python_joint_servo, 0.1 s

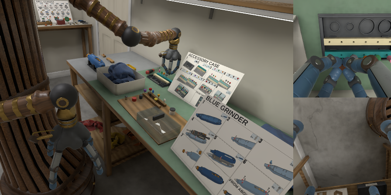R joints 86 37 -104 118 37 -104 -58, 503 -303 57, 0 0 -100, 0 100 0, 195, tips 0 -110 179, 109 0 179, 0 109 179, -109 0 179. L joints 2 57 79 72 -56 -89 -63, 627 675 83, 0 0 -100, -99 -15 0, 9, tips 0 14 179, 14 0 179, 0 -14 179, -15 0 178. Torso joints 456. Base. Camera 903 -734 663, -26 83 -50, 94 34 7
right.servo_j([1.497, 0.643, -1.809, 2.060, 0.646, -1.823, -1.015])
right.gripper.move(0.195)
right.move_thumb(0.000, -0.110, 0.179)
right.move_index(0.109, 0.000, 0.179)
right.move_middle(0.000, 0.109, 0.179)
right.move_ring(-0.109, 0.000, 0.179)
left.servo_j([0.038, 1.003, 1.387, 1.258, -0.974, -1.555, -1.097])
left.gripper.move(0.009)
left.move_thumb(0.000, 0.014, 0.179)
left.move_index(0.014, 0.000, 0.179)
left.move_middle(0.000, -0.014, 0.179)
left.move_ring(-0.015, 0.000, 0.178)
torso.move(0.456)
base.move(0.000, 0.000, 0.000)

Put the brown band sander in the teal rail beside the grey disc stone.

left.servo_j([0.033, 1.001, 1.388, 1.265, -0.971, -1.553, -1.099])
left.gripper.move(0.000)
left.move_thumb(0.000, 0.006, 0.174)
left.move_index(0.002, 0.000, 0.172)
left.move_middle(0.000, -0.001, 0.172)
left.move_ring(-0.004, 0.000, 0.172)
